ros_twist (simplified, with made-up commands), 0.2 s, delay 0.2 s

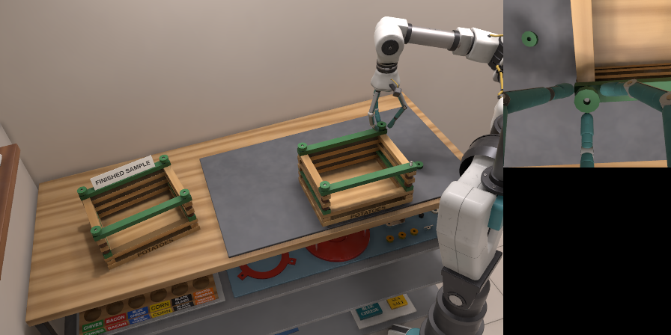R 450 -333 177, 0 0 -100, 91 41 0, 35, tips 0 -24 200, 21 12 200, -21 12 199. Base. Camera -151 800 1144, 55 -50 -66, -74 -67 -11

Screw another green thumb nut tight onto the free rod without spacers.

twist: {linear: {x: -0.002, y: -0.001, z: -0.001}, angular: {x: 0.00, y: 0.00, z: -0.09}}
gripper: {position: 0.025}
thumb: {thumb_x: 0.000, thumb_y: 0.015, thumb_z: 0.000}
index: {index_x: -0.013, index_y: -0.005, index_z: 0.000}
middle: {middle_x: 0.010, middle_y: -0.005, middle_z: 0.000}
cmd_vel: {linear: {x: 0.000, y: 0.000}, angular: {z: 0.00}}
